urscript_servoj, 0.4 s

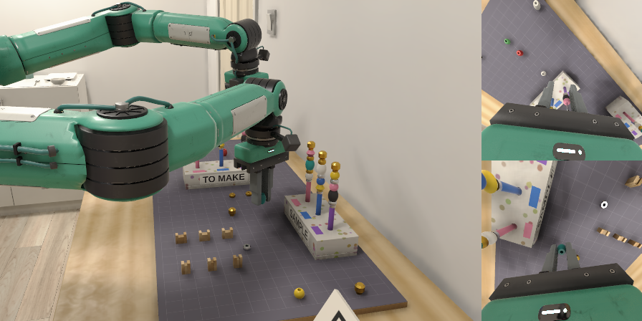R joints 89 20 -89 72 -91 89 -68, 701 -84 67, 0 0 -100, -86 -51 0, 18. L joints 105 26 -104 72 -82 86 -101, 735 182 162, 11 8 -99, 57 -82 0, 32. Torso joints 549. Base. Camera 497 -869 450, 19 92 -35, 98 -20 0
servoj([1.5500, 0.3412, -1.5619, 1.2574, -1.5963, 1.5596, -1.1944]) # right
rq_move(214) # right
servoj([1.8412, 0.4560, -1.8205, 1.2554, -1.4339, 1.4973, -1.7690]) # left
rq_move(181) # left
set_torso([0.549])
set_base([0.000, 0.000, 0.0000])

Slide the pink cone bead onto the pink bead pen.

servoj([1.6133, 0.2303, -1.5295, 1.2894, -1.5492, 1.6327, -1.0984]) # right
rq_move(225) # right
servoj([1.8318, 0.6585, -1.8269, 1.4018, -1.4521, 1.4863, -1.8209]) # left
set_base([0.000, 0.000, -0.0003])
